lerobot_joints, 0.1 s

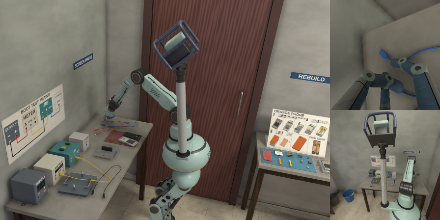R joints 17 46 94 -107 15 -51, 613 -266 850, 48 -43 -76, -57 51 -64, 29, tips 0 26 111, 18 11 147, -18 10 147. Torso joints 278. Base. Camera -265 1780 2006, 17 -88 -43, -97 -23 8
{"j1.pos": 16.7, "j2.pos": 46.4, "j3.pos": 93.8, "j4.pos": -107.0, "j5.pos": 15.0, "j6.pos": -51.0, "grip.pos": 20, "thumb_x.pos": 0.0, "thumb_y.pos": 25.7, "thumb_z.pos": 111.3, "index_x.pos": 18.1, "index_y.pos": 10.9, "index_z.pos": 147.0, "middle_x.pos": -17.9, "middle_y.pos": 10.4, "middle_z.pos": 146.6, "t1.pos": 277.6, "forward.pos": 0.0, "left.pos": 0.0, "turn_left.pos": 0.0}

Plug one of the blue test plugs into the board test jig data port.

{"j1.pos": 17.0, "j2.pos": 47.0, "j3.pos": 93.0, "j4.pos": -107.0, "j5.pos": 14.6, "j6.pos": -51.5, "grip.pos": 20, "thumb_x.pos": 0.0, "thumb_y.pos": 25.6, "thumb_z.pos": 111.3, "index_x.pos": 17.4, "index_y.pos": 10.4, "index_z.pos": 147.0, "middle_x.pos": -18.0, "middle_y.pos": 10.4, "middle_z.pos": 146.6, "t1.pos": 277.6, "forward.pos": 0.1, "left.pos": 0.0, "turn_left.pos": 0.0}
